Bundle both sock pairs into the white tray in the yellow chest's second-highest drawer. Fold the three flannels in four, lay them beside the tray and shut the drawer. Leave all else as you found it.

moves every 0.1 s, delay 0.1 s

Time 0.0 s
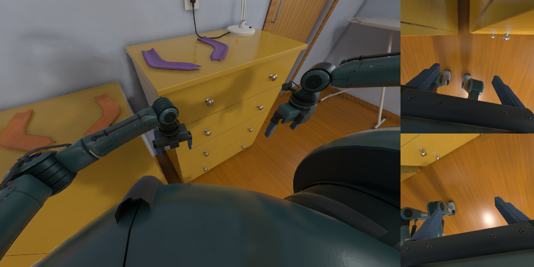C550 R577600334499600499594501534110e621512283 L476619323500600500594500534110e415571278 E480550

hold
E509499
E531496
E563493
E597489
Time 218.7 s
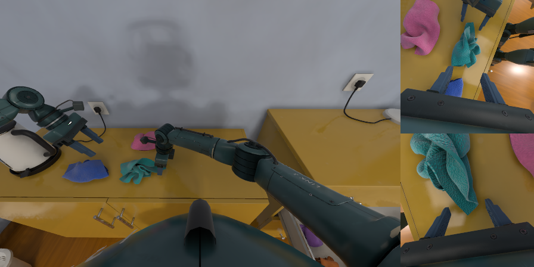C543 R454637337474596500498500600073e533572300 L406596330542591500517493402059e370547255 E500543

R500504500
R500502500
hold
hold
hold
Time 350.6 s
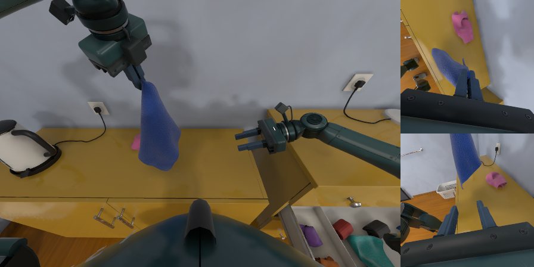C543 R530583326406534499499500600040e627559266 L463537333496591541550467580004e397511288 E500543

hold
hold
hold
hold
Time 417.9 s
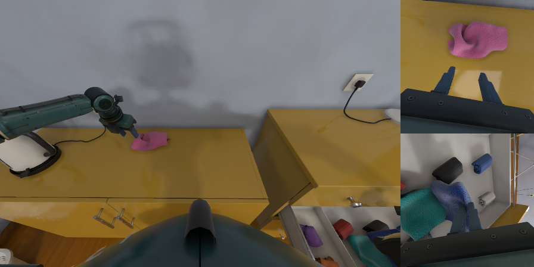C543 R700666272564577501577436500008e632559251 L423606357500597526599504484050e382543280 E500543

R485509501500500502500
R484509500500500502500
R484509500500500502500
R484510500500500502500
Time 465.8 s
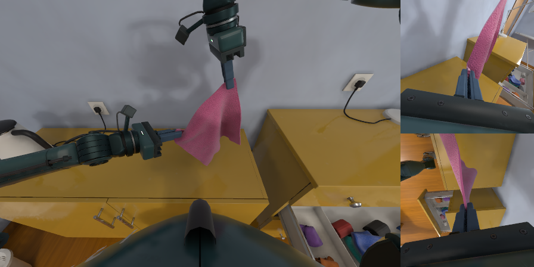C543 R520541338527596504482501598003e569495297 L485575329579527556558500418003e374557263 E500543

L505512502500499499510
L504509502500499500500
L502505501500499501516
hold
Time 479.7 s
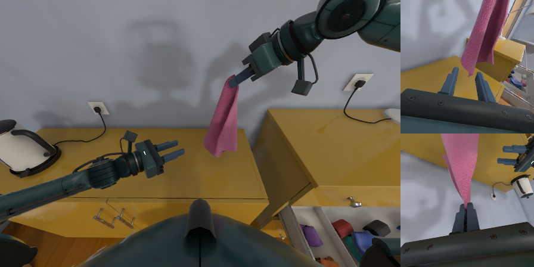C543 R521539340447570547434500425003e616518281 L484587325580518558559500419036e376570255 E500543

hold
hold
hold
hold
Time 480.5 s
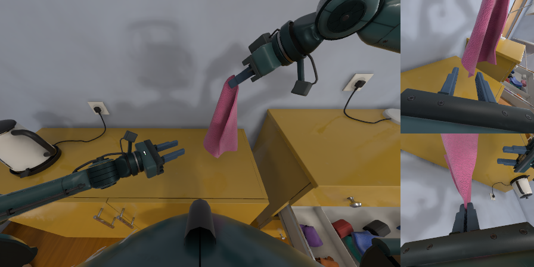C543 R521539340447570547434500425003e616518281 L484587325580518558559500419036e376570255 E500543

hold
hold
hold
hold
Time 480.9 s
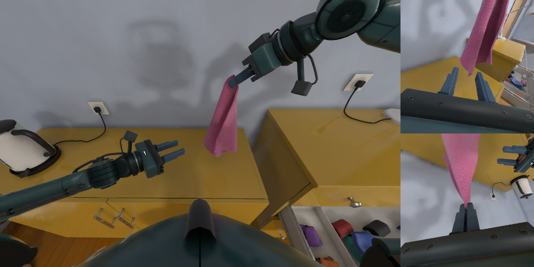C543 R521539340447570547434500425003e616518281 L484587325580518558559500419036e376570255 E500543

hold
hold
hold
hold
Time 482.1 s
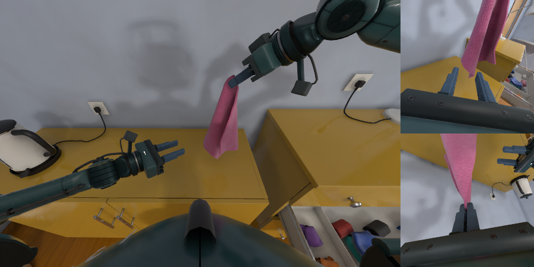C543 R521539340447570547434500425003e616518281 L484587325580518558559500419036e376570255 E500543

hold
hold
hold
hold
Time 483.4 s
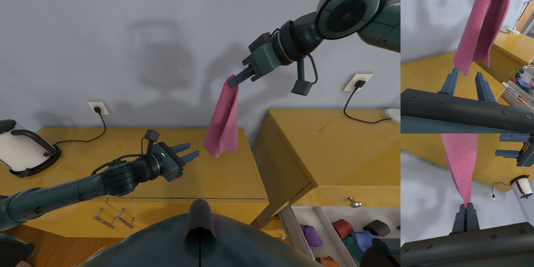C543 R521539340447570547434500425003e616518281 L497586321568533566570500429036e388581268 E500543

R501500500 L527493488494488506500
L524493489494489506500
L514496493496493504500
hold
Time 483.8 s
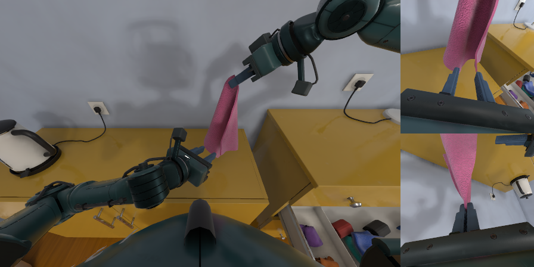C543 R521539340447570547434500425003e616518281 L509583316553545572581500441033e412592282 E500543

hold
L499500501
hold
hold
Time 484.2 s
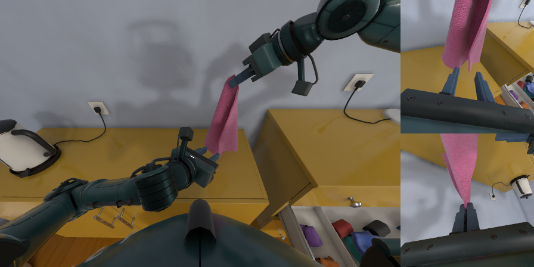C543 R521539340447570547434500425003e617518281 L510583316550547573582500443033e416593283 E500543

hold
hold
hold
hold
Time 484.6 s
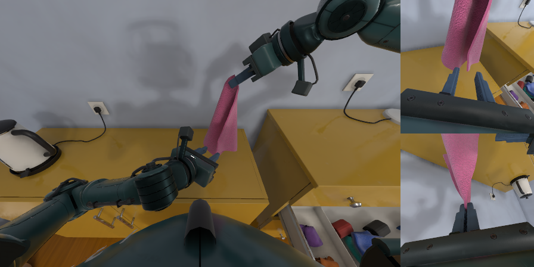C543 R521539340447570547434500425003e616518281 L510583316550547573582500443033e416593283 E500543

hold
hold
hold
hold
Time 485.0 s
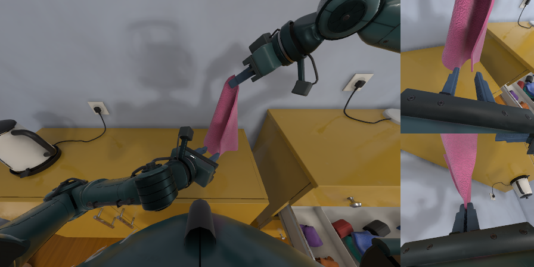C543 R521539340447570547434500425003e616518281 L510583316550547573582500443033e416593283 E500543

hold
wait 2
L505502504
L510505508
L512506511
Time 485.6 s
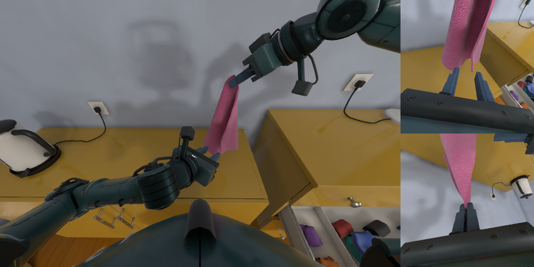C543 R521539340447570547434500425003e616518281 L511583317550547573582500443033e417593283 E500543

L512507512
L511507512
L510508512
L510508513
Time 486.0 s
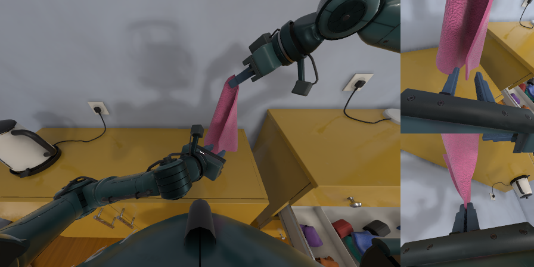C543 R521539340447570547434500425003e616518281 L516586322550547573582500443033e420593284 E500543

L509508513e505498504
L506505508
hold
hold
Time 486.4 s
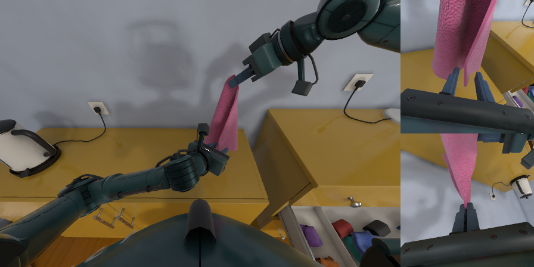C543 R521539340447570547434500425003e616518281 L519589326550547573582500443033e422593286 E500543

hold
L500500500
hold
hold
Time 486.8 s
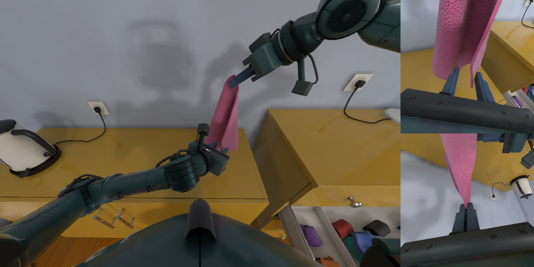C543 R521539340447570547434500425003e616518281 L519589326550547573582500443033e422593286 E500543

hold
hold
hold
hold
hold
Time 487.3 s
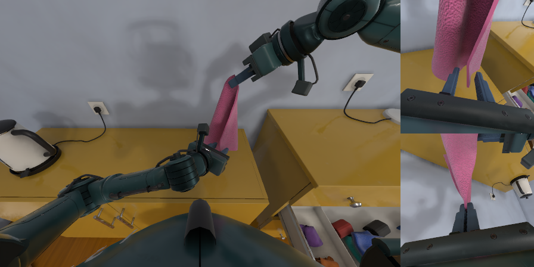C543 R521539340447570547434500425003e616518281 L519589326550547573582500443033e422593286 E500543

hold
hold
hold
hold
hold
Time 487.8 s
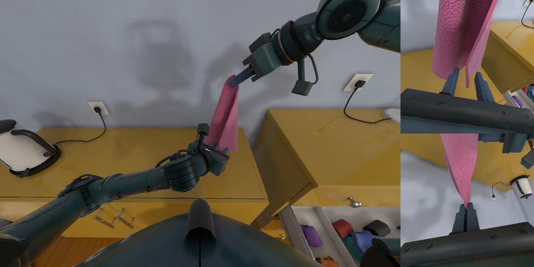C543 R521539340447570547434500425003e616518281 L519589326550547573582500443033e422593286 E500543

hold
L501500502500500500491
L502501503500500500479
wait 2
L500500500
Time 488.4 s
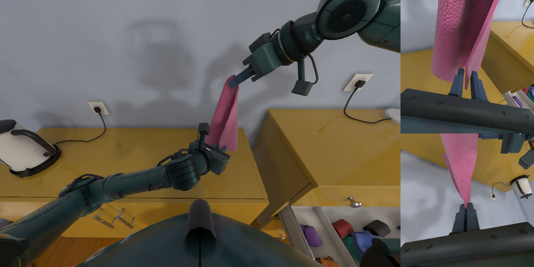C543 R521539340447570547434500425003e616518281 L520589327550547573582500443012e423593286 E500543

L500500500500500500494
L500500500500500500494
hold
hold
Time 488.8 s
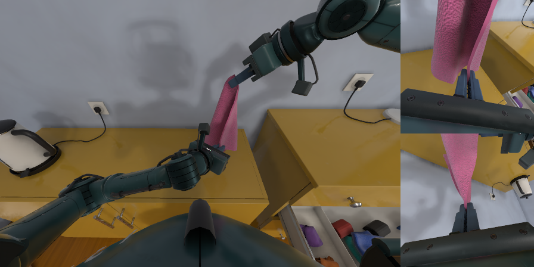C543 R521539340447570547434500425003e616518281 L520589327550547573582500443004e423593286 E500543

hold
hold
hold
hold
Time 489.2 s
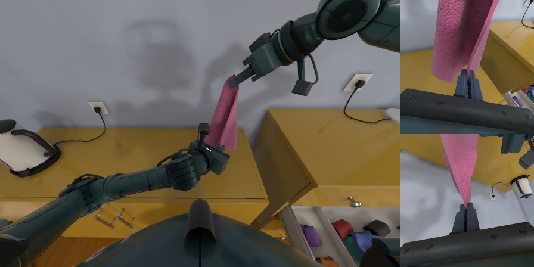C543 R521539340447570547434500425003e616518281 L520589327550547573582500443004e423593286 E500543

hold
hold
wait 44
R501501499498507500500 L493497501498503501500
R502502499496514500500 L487494501497506503500
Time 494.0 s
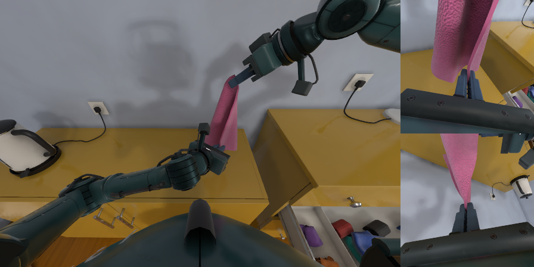C543 R521539340447570547434500425003e616518281 L520589327550547573582500443004e423593286 E500543

R501502499496517500500 L483492501497507503500
R502502498495518500500e492485502 L484493502497508503500
R503502498495518500500 L484493502496508503500
R503502498495518500500 L484493502496508503500
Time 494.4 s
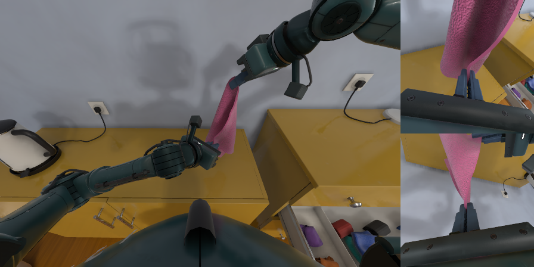C543 R522540339458574553419496442003e614513282 L514587328555552565576501435004e414587287 E500543

R503503498495518500500 L483493501496508503500
R503502498496518500500 L483493501497508504500
R503502498496517500500 L484493501497507504500
R503503498495517500500 L484493502496507503500
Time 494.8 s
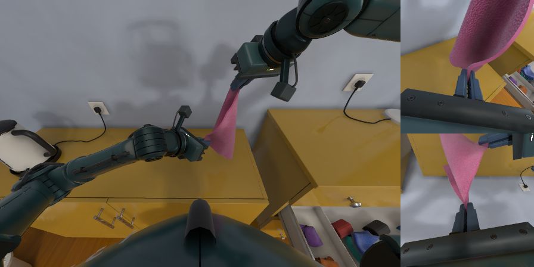C543 R524542339473577557406493465003e610508284 L507584328559558555568501426004e404580287 E500543

R503503498495518500500e486486504 L484493502496508503500
R502503497495517500500 L485493501497508503500
R502504497495516502500 L486493500498507506500
R502506497495516503500 L487492501500506509500
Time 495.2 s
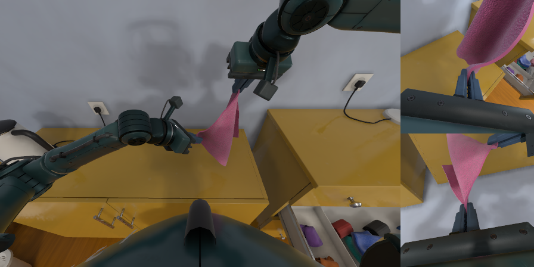C543 R525543338488581557401492490003e604503286 L500581328562564546559500419004e397573286 E500543

R502507498495515504500 L489493502501505510500
R501506498495515505500 L489493502501505510500
R501507498495515505500 L489493501500505510500
R502507497495515504500 L489492501500505510500
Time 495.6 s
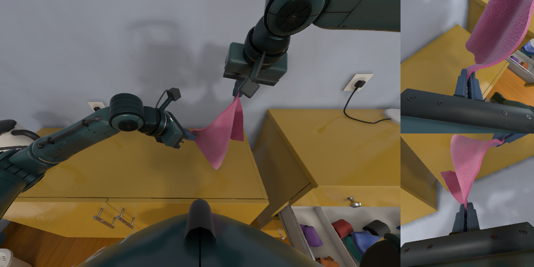C543 R526545337495585552402486513003e601502288 L495578329556572541552508415004e396566288 E500543

R502507497494515504500e494497502 L489492501501505510500
R501507498495514504500e494497502 L489493501501506510500
R501506498495514505500e495498502 L489493502501506510500
R501506497495515505500 L489492502501505510500
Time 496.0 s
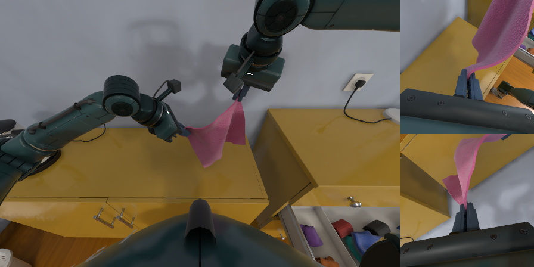C543 R526548336501589546408483535003e598501289 L490575329548579537543516411004e396560291 E500543

R502507497495515504500 L489492501501505510500
R501507497495515504500 L489492501500505510500
R501507497495515505500 L489493502500505510500
R501507498495515505500 L490493502501505510500
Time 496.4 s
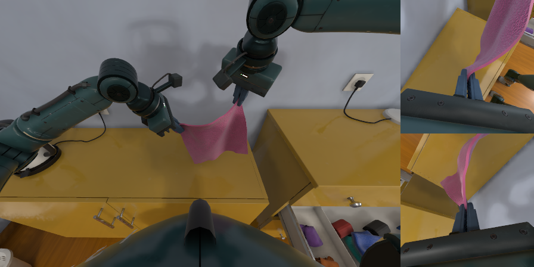C543 R527551334505592539419481556003e596501290 L485571330539585535533522408004e397554293 E500543

R501507498496515505500 L491494501500505510500
R501507498498516506500 L493494500499504509500
R501508498499517507500 L494495500499503509500
R501509498499517507500e502500499 L494495501499503509500e506486506
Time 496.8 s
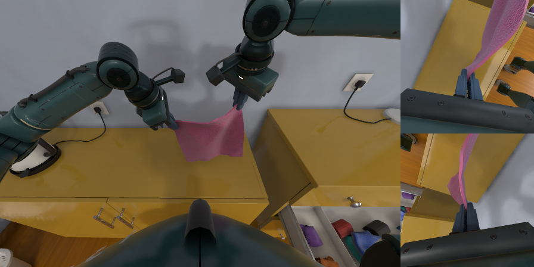C543 R527554333505594533436478574003e596502291 L481569330529590532523526406004e399550295 E500543

R501508498498516507500 L495495500499504509500
R501507497498516507500 L495495500499504509500
R501508498499517506500 L495495500499503509500
R501509498499517506500 L495495500498503509500e505483505
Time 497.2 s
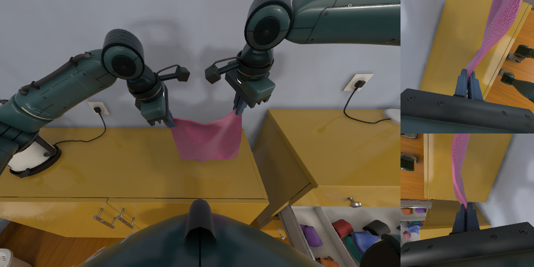C543 R528557332503596529458475587003e597503291 L479567331518594530515527405004e401545298 E500543

R501508498499517507500 L494495501498503509500e502478502
R501508498499517507500 L494495501499503509500e502477501
R501508498499516507500 L495495500499504509500e504477501
R501508498499515506500 L495495500499504508500e504478500
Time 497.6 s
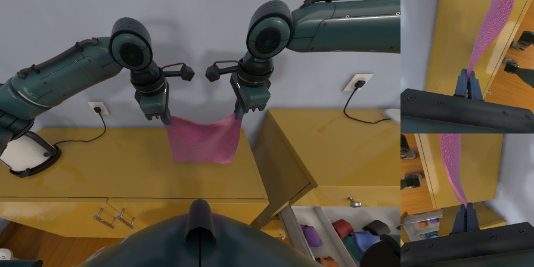C543 R528561332501596527484473595003e598505291 L477565331506596527507527404004e403536299 E500543

R501504499499510504500 L497496501500502505500e503486500
Le501496500
hold
hold
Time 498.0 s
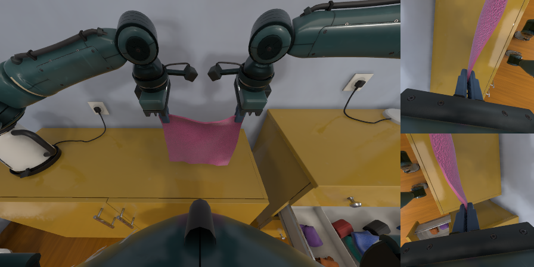C543 R528563331499597526499474597003e599506291 L475563331500597526501526404004e404530299 E500543

hold
hold
hold
hold
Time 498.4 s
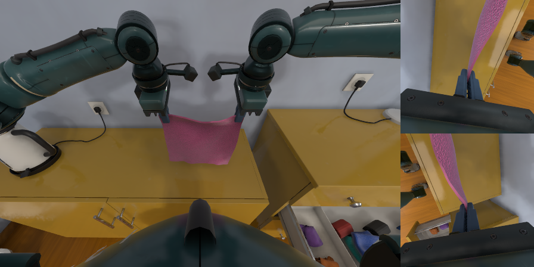C543 R529563331499597526499474597003e599506291 L475563331500596526501526404004e404530299 E500543

hold
hold
hold
hold
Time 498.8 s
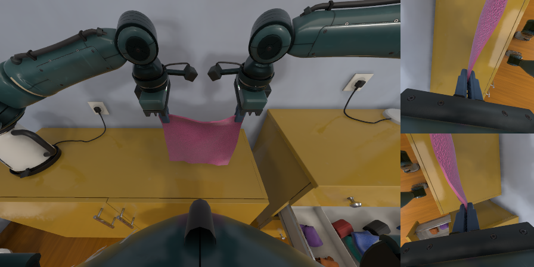C543 R528563331500597526499474597003e599506291 L475563331500596526501526404004e404530299 E500543

hold
hold
R501504515498500500500 L498504514497500500500
R502508530495500500500 L497508529495500500500
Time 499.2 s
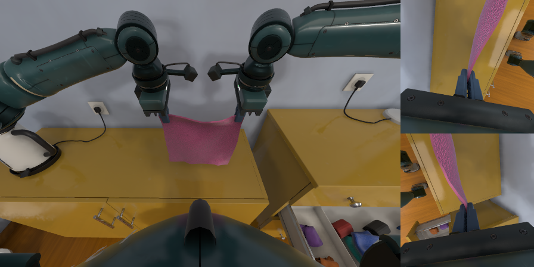C543 R528563331500597526499474597003e599506291 L475563331500596526501526404004e404530299 E500543

R503511537494501500500e486508514 L497510536494500500500
R503511535495501500500 L498510535495500500500
R502509531495500500500 L498509531495500500500
R503510529496500499500 L498510529495500500500
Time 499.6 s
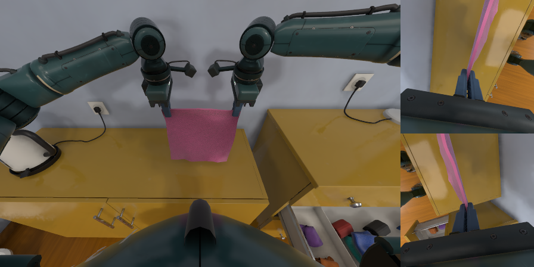C543 R529567345500598518499482598003e594509296 L474567344500598518501518402004e408533302 E500543

R503511524497500499500 L497511524
R502512518 L497512519
R502512513 L498512513
R502512510 L498512510
